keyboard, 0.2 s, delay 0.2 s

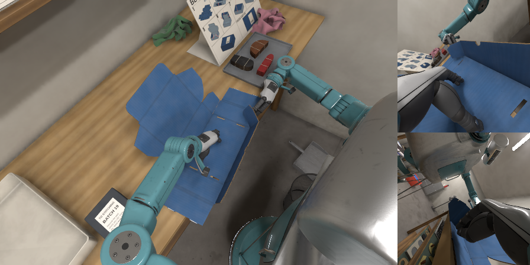R 150 753 502, -60 68 -41, -23 -64 -73, 0, tips 14 43 123, 22 50 125, 4 50 125. L -22 763 355, 1 100 3, -59 3 -81, 96, tips 15 10 122, 21 -104 125, 4 -106 125. Base. Camera 1628, -7 87 49, 100 8 0

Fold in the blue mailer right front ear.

R> a17 r5 s14 k3 l6 L> x1
